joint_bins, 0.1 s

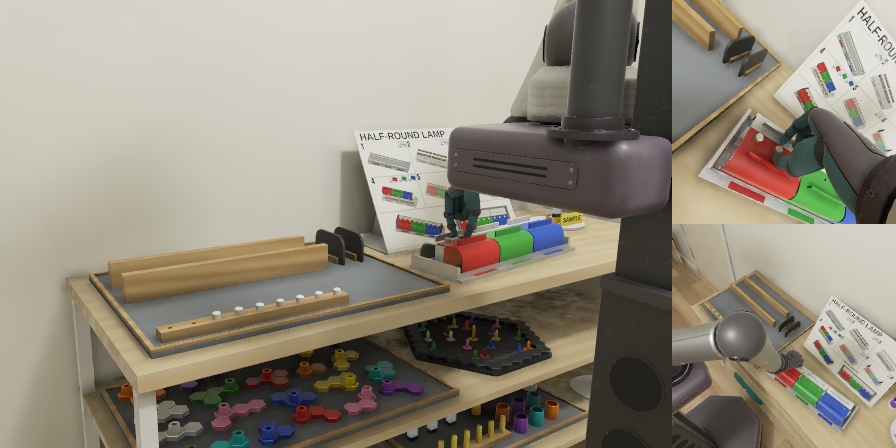R joints 58 58 23 118 -34 -18 -21, 441 -169 79, 0 0 -100, 99 12 0, 7, tips 15 32 125, 15 63 125, 6 43 74, -10 40 66, -22 39 59. Torso joints 771. Base. Camera -451 721 369, 82 -53 -22, -55 -84 1

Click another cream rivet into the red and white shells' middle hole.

128 128 128 128 128 128 128 17 128 128 128 128 128 128 128 128 128 128 128 128 128 128 128 128 128 128 128
